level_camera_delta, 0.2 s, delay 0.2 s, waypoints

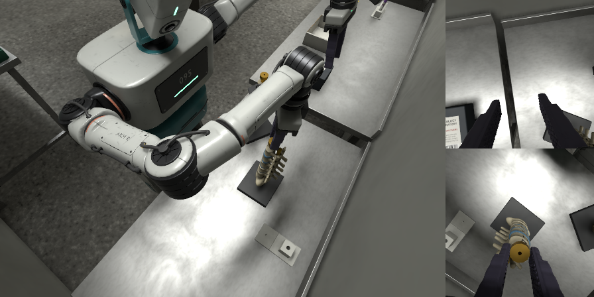R 162 558 363, 1 100 0, 9 0 100, 29. L 381 507 658, 20 97 -14, -58 0 -82, 56. Base. Camera 873, 2 86 51, 100 -2 0

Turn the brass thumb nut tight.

R500500499500585501471 L500500499499501500500 B500500500
